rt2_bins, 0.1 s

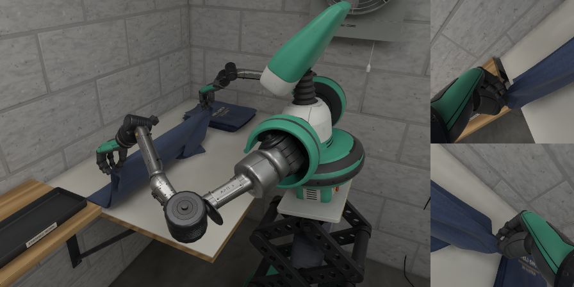R 575 -314 966, 7 -5 -100, 100 0 7, 0, tips 17 40 124, 22 56 127, 2 52 126, -13 47 122, -28 49 109. L 574 300 968, 7 6 -100, -100 0 -7, 0, tips 17 -41 123, 22 -58 125, 2 -55 125, -13 -51 122, -27 -52 109. Base. Camera -143 984 1563, 40 -79 -47, -89 -46 1

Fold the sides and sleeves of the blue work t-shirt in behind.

0 126 128 127 128 128 128 255 128 128 128 128 128 128 128 128 128 128 128 128 128 128 128 127 128 127 128 128 128 255 128 128 128 128 128 128 128 128 128 128 128 128 128 128 128 128 128 128
